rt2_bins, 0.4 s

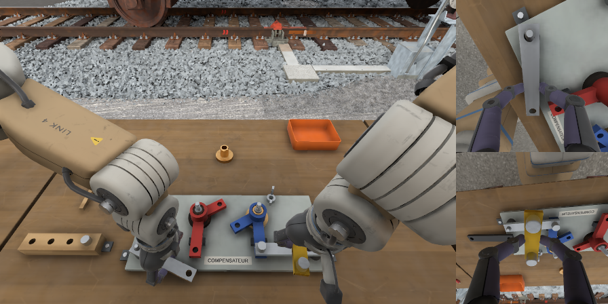R 265 -135 122, 21 -3 -98, 13 99 0, 20, tips 0 -18 145, 0 18 146. L 265 132 26, 3 8 -100, 93 -36 0, 19, tips 0 18 145, 0 -18 146. Base. Head 0 45. Camera 102 0 535, 71 0 -71, 0 -100 0

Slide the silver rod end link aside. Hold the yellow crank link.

0 127 126 128 129 127 124 245 128 128 128 128 128 128 128 128 128 128 128 128 245 128 128 128 128 128 128 128 128 128 128 128
